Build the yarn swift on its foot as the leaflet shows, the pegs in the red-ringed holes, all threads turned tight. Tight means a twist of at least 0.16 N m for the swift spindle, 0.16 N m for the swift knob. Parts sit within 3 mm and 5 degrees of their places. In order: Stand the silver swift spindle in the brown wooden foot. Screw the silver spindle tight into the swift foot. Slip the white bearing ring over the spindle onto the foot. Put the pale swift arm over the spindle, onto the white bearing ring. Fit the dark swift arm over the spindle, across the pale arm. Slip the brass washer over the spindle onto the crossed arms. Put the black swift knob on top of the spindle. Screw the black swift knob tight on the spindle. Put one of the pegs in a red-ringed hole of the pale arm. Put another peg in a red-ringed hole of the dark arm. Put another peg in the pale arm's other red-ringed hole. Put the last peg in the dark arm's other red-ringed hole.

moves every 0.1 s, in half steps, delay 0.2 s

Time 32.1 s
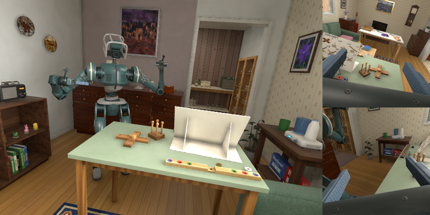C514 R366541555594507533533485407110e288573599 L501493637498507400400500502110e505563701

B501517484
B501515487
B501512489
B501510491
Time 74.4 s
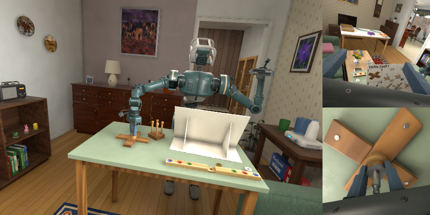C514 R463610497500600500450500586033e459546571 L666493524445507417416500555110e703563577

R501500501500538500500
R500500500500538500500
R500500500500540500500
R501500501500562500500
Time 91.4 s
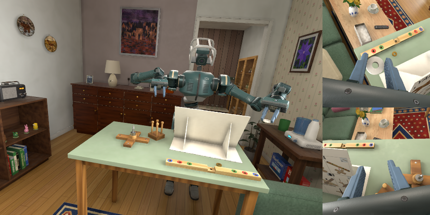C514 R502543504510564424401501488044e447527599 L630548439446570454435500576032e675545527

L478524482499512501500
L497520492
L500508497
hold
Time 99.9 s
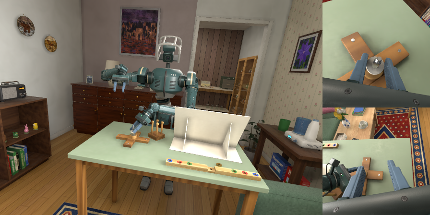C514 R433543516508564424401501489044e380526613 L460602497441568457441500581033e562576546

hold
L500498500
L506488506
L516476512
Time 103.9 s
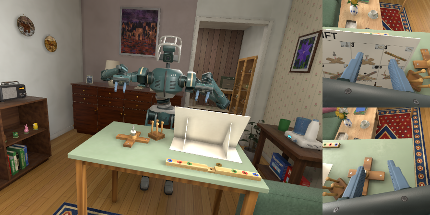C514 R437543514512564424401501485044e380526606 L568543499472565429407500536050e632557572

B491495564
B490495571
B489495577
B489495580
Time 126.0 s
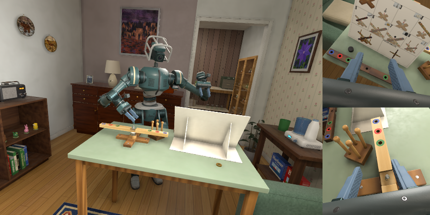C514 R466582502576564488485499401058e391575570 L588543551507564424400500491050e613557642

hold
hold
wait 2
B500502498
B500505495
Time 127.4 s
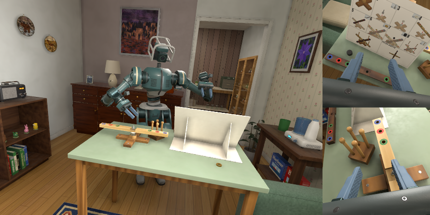C514 R465581507575564482477499403058e395575580 L590543547501565424400500499050e622557635

B501527471
B502529469
B502530467
B502532465
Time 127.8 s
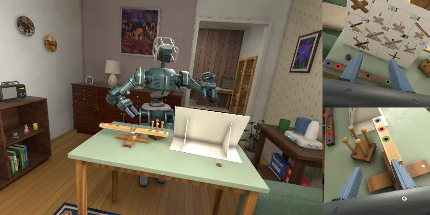C514 R465581512573564476469499405058e401575591 L593543542495565424400500507050e632557627

B502534464
B502536462
B502537460
B502538459
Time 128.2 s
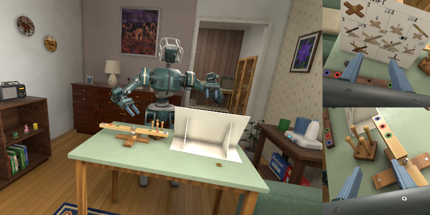C514 R465581519570564468460499409058e410575604 L596543535487565425401500517050e644557615

B502539458
B503540457
B503541456
B503541456
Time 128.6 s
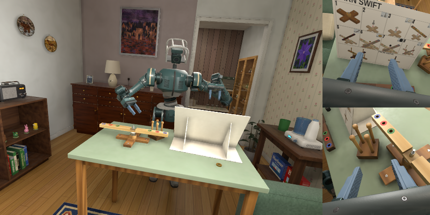C514 R466581525567564461450499413058e419575614 L597543527479565427404500528050e652557605

B503541455
B503542455
B503542455
B502542455
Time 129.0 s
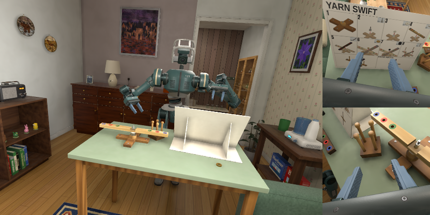C514 R468581534560564452438499422058e436575630 L599543517468565430409500541050e665557583

B502541455
B503541455
B503540456
B503540457
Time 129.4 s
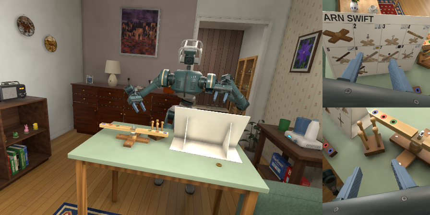C514 R471581541554564445429499429058e448575639 L599543509461565434414500551050e672557570

B502539459
B502538460
B502536461
B502535462
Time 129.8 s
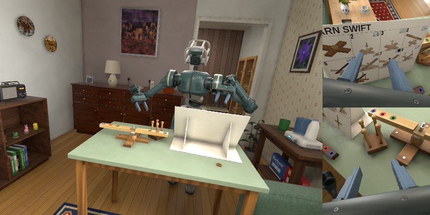C514 R475581549546564438420499440058e469575650 L597543499452565441422500563050e679557547

B502533463
B502532465
B502530468
B502528470
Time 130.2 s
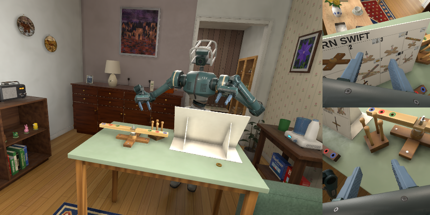C514 R479581554540564434415499447058e480575654 L595543493447565445428500570050e681557534

B501526472
B501524474
B501522477
B501519479
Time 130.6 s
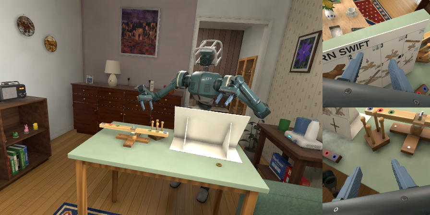C514 R483581558534564431410499456058e495575658 L593543486442565451435500576050e682557518

B501517482
B500515484
B500512487
B500509490
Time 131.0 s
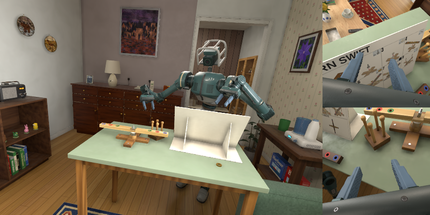C514 R485581560530564429408499461058e503575660 L592543483439565454440500580050e682557509

B501507493
B500504495
hold
hold
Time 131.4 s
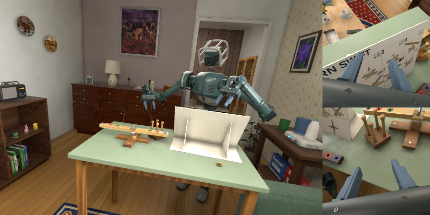C514 R486581561528564428407499463058e506575660 L591543481438565455442500581050e682557506

hold
hold
hold
hold
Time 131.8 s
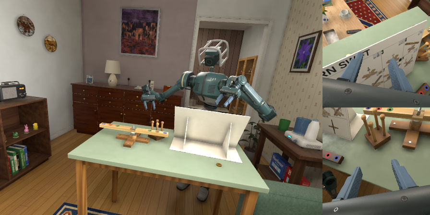C514 R486581562528564428407499463058e507575661 L591543482438565456442500581050e682557506

R521500498500494500500
R548500496500488500500
R578502494500480500500
R599504492500474500500
R611508487500472500500
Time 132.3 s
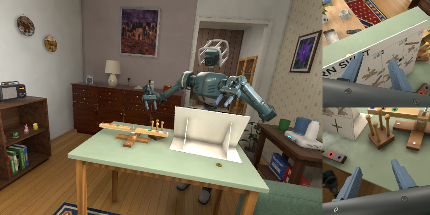C514 R493581561532564430409499458058e508576661 L591543482438565455442500581050e682557506

R614512484500472500500e516522480
R614516481500474500500e519526474
R611522479501478499500e520528470
R610528475501480499500e523528467
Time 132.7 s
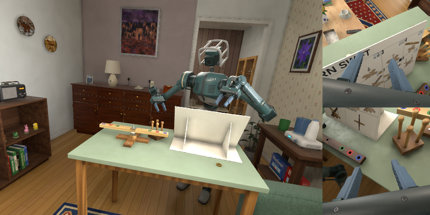C514 R516583558545564438419499441058e511580657 L591543482438565455442500581050e682557506

R607532472500478500500e526528461
R607530472500472500500e523526450
R608528473500464500500e522522439
R608528473500458500500e522520430
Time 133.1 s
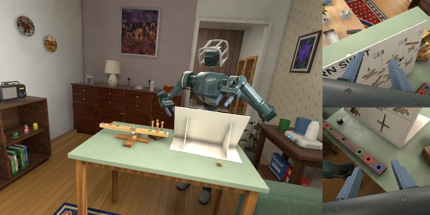C514 R536588553553564445428500431058e514584652 L591543482438565455442500581050e682557506

R608530473500458500500
R607532475500458500500
R605534473500460500500
R601534475500462500500
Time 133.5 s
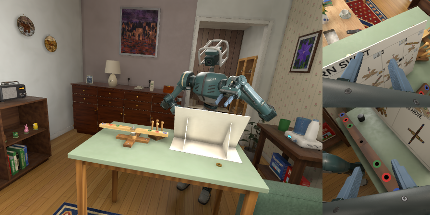C514 R561595547568564464453500412058e520589634 L591543482438565455442500581050e682557506

R593530478500464500500e541506431
R572524483500472500500
R549516489500482500500
R525508494500492500500
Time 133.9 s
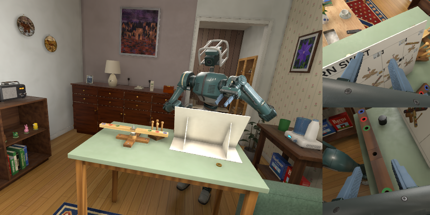C514 R581602542575564484479500402058e528590620 L591543482438565455442500581050e682557506

hold
hold
R497500500500500500500
hold
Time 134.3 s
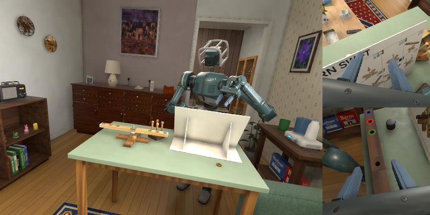C514 R586604540576564488485500401058e529590617 L591543482438565455442500581050e682557506

R500504500
R500516500
R500532500
R499546501500498500500
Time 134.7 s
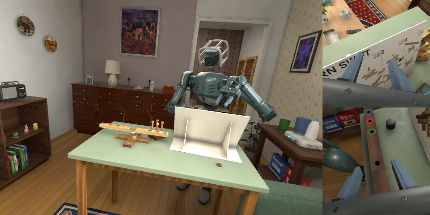C514 R586605540576564488485500401058e529590617 L591543482438565456442500581050e682557506

R499554501
R499546501
R501534501
R500518500
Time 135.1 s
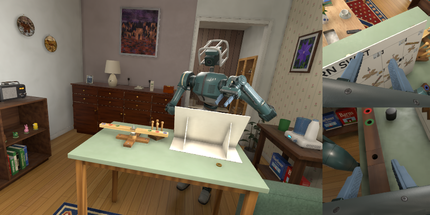C514 R586614541576564489486500401058e530591619 L591543482438565456442500581050e682557506

hold
hold
hold
R500500500500500500460
R500500500500500500460
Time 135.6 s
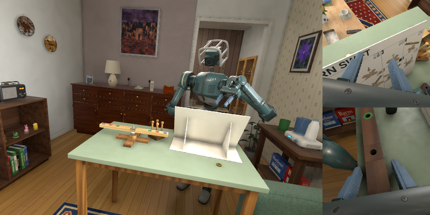C514 R586617541576564489486500401058e531592620 L591543482438565455442500581050e682557506

R500500500500500500460
R500500500500500500460
R500500500500500500463
hold
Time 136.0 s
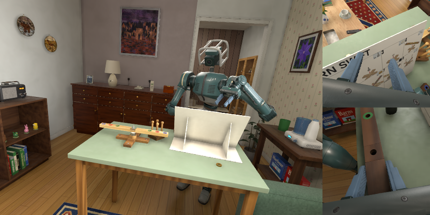C514 R586617541576564489486500401036e531592620 L591543482438565455442500581050e682557506

R500490500
R497472500
R483450506499506499500e490498510
R458434518500516497500
R437428531500524497500
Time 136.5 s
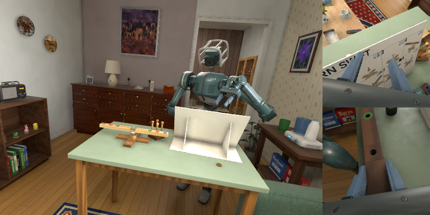C514 R585614541575565489485500401036e530591620 L591543481438565456442500581050e682557506

R425428536500528497500
R420430537500530497500
R418430538500532497500e465486563
R419430539499532499500
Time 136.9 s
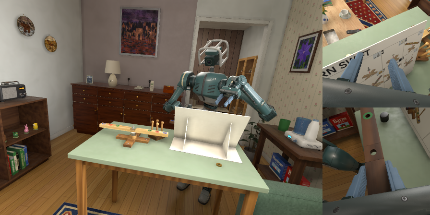C514 R572599547573564475468500405036e521589633 L591543482438564456442500581050e682557506

R419430539499532499500
R418430538499532499500
R416430536500532497500
R415430535500532497500e472470550
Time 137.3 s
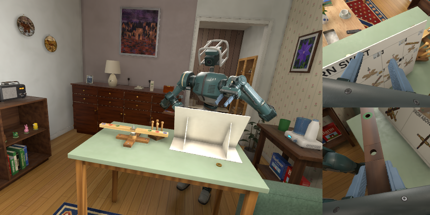C514 R555584555566563458446500416036e514585646 L591543482438564456442500581050e682557506

R412430532499532499500e476470546
R407434525499534499500e477468539
R401436517499536499500e477468530
R397442501497538497500
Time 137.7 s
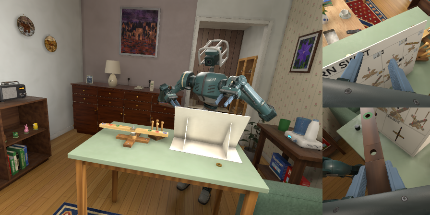C514 R537570563555562443428500431036e509578656 L591543482438564456442500581050e682557506

R393448484497538497500
R393460465497538497500
R397472446496540499500
R401482433496540499500
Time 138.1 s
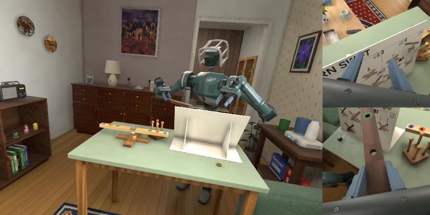C514 R515558562538560430412501452036e504572657 L591543482438564455442500581050e682557506

R402484426497542500500e484492444
R405488423500544500500e486492434
R410494417503548500500e487488427
R420510416504544498500e492490427
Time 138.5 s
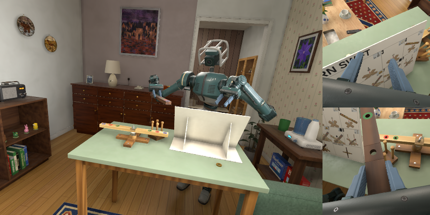C514 R494554549516559421402501480036e500570646 L591543482438565455442500581050e682557506

R433532414504534501500e504496429
R445556415504524501500
R455570419504514501500
R464578422503508500500
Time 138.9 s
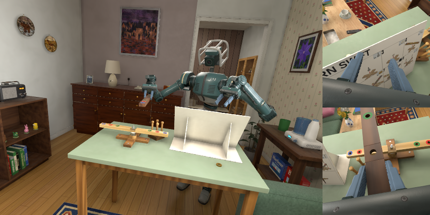C514 R478558532494562422400501509036e499568632 L591543482438565455442500581050e682557506

R467582424501506501500
R473584427501504501500
R476584430
R481572441501500501500
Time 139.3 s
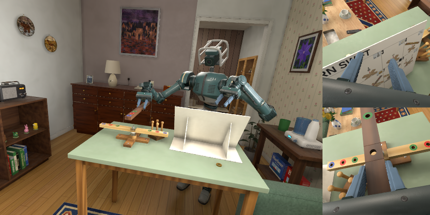C514 R469574516489564424401501515036e503569620 L591543482438565455442500581050e682557506

R488554455
R494532472501498501500
hold
hold
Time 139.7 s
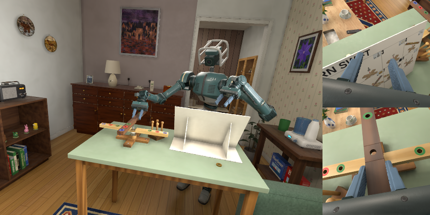C514 R465587505488564424401501516036e506567611 L591543481438565455442500581050e682557506

hold
hold
R501516499499500501500
R500532497
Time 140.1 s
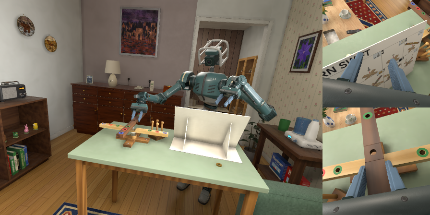C514 R465588504489565425401500515036e506567611 L591543482438565455442500581050e682557506

R500540497499500501500
R500532497
R500520500
hold
